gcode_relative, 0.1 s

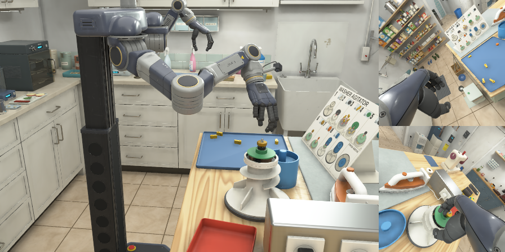R 538 -266 252, 1 0 -100, 41 -91 1, 42, tips 15 19 125, 24 75 126, 7 77 125, -10 40 66, -21 39 59. L 281 422 406, 0 0 -100, -100 0 0, 40, tips 15 -19 124, 21 -74 125, 4 -75 125, -12 -75 122, -27 -77 109. Base. Camera 406 -1359 635, -10 94 -34, 99 10 0

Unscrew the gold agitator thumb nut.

T1 G91 G1 X-4.2 Y-16.8 Z3.5 A-0.1 B0.0 C-1.6 S37.9
T1 M100 (thumb) 0.0 -2.1 1.1
T1 M100 (index) 0.0 1.0 1.0
T1 M100 (middle) 0.0 -0.8 1.0
T2 G91 G1 X-0.2 Y-0.4 Z0.2 A0.0 B0.0 C0.0 S40.2
